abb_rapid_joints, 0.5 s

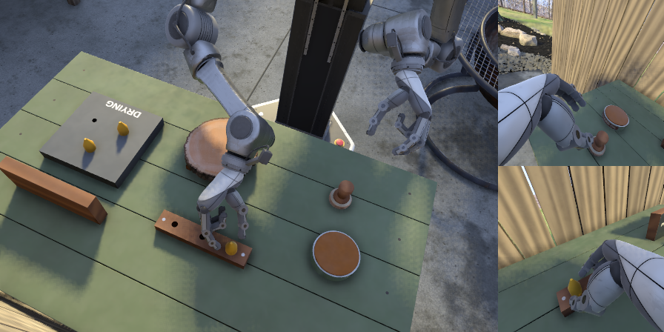R joints 39 12 -59 73 -15 -59 136, 747 37 53, 48 53 -70, 74 -67 0, 25, tips 14 22 134, 17 79 135, 7 47 80, -11 43 71. L joints -13 17 -30 143 -35 -87 106, 446 264 174, 66 -28 -70, -38 -92 0, 52, tips 13 -17 134, 26 -85 136, 7 -85 135, -11 -43 71. Torso joints 791. Base. Camera 999 162 791, -50 -18 -85, -41 91 4
T_ROB_R: MoveAbsJ [39.3,11.9,-59.3,72.8,-14.7,-59.3,136.2], vmax, fine, tool0;
T_ROB_R: g_MoveTo 24.6;
T_ROB_R: Set_thumb [14.0,22.2,133.6];
T_ROB_R: Set_index [16.7,78.9,135.2];
T_ROB_R: Set_middle [6.9,47.2,80.0];
T_ROB_R: Set_ring [-10.6,43.2,71.2];
T_ROB_L: MoveAbsJ [-12.7,17.4,-30.1,143.1,-35.2,-87.1,106.1], vmax, fine, tool0;
T_ROB_L: g_MoveTo 51.6;
T_ROB_L: Set_thumb [13.1,-17.0,134.1];
T_ROB_L: Set_index [25.7,-84.7,135.6];
T_ROB_L: Set_middle [6.9,-84.8,135.2];
T_ROB_L: Set_ring [-10.8,-43.1,71.2];
Set_torso [790.8];
Set_base [0.0,0.0,0.0];

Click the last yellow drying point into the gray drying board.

T_ROB_R: MoveAbsJ [40.0,10.2,-59.5,68.8,-15.5,-57.3,137.4], vmax, fine, tool0;
T_ROB_R: g_MoveTo 7.9;
T_ROB_R: Set_thumb [15.8,33.9,133.7];
T_ROB_R: Set_index [16.6,66.1,135.2];
T_ROB_R: Set_middle [6.2,47.5,79.6];
T_ROB_R: Set_ring [-10.6,43.2,71.3];
T_ROB_L: MoveAbsJ [-12.7,17.5,-30.1,143.2,-35.1,-87.0,106.1], vmax, fine, tool0;
T_ROB_L: Set_thumb [12.8,-16.4,134.3];
T_ROB_L: Set_index [26.1,-84.7,134.9];
T_ROB_L: Set_middle [6.4,-84.6,135.1];
T_ROB_L: Set_ring [-10.9,-43.1,71.4];
Set_base [-0.2,0.0,0.0];
